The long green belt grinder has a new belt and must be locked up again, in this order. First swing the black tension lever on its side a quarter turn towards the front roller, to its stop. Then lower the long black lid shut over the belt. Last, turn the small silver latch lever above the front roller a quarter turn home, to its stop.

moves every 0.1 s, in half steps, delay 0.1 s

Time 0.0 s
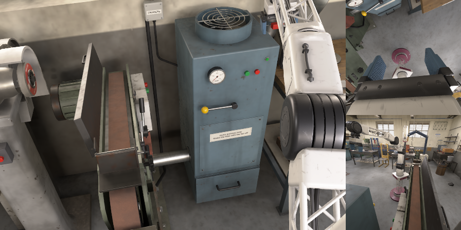C541 R586641531511599511599489500094e561614372

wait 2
R495506503499498502500
R486510506499494504500
R474518509498488506500e498494508
R463524512498484508500e495490509
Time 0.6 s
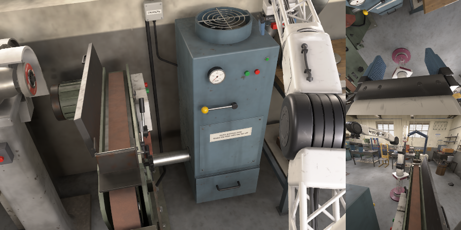C541 R583643532508599511600492505094e561614373

R452530515497480512500e494488513
R443534517496476513500e493488517
R434540518497472518500e492488519
R425546520496468520500e492488521
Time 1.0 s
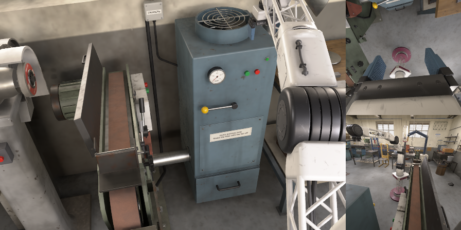C541 R571651536497600509598501522094e560612376

R417550519498466520500e489486522
R409554517498466522500e489486524
R404554515499464525500e486486525
R396558513500462527500e486486527
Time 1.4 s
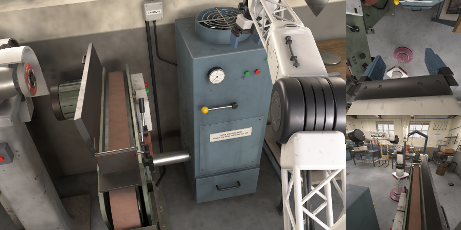C541 R556660539482598505590514542094e558610379

R393560508502462530500e484486527
R392560506504464530500e484488527
R389558503506464531500e481488528
R388556498506466531500e479488527
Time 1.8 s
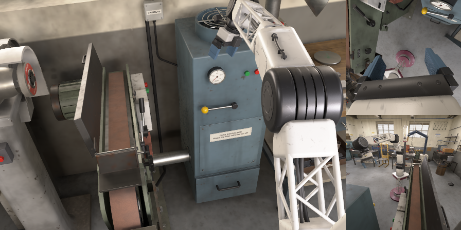C541 R530674541460592498568531567094e554606387

R389556494507468531500e479490527
R394556492509470532500e479492527
R397554490510472530500e478494527
R401550488510476530500e478494527
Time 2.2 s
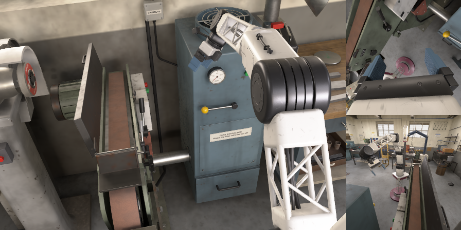C541 R508686539442581492544539581094e549605392

R406548487510478528500e478496525
R415546485509482526500e479498523
R422544483510484524500e480498519
R428538483510486522500e480498517
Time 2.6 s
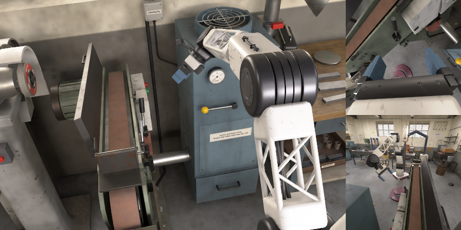C541 R492694537431572489527539588094e546604396

R436536483509490519500e483500516
R444532486509492517500e483500514
R454528486508494517500e486500513
R462524489507494512500e488500511
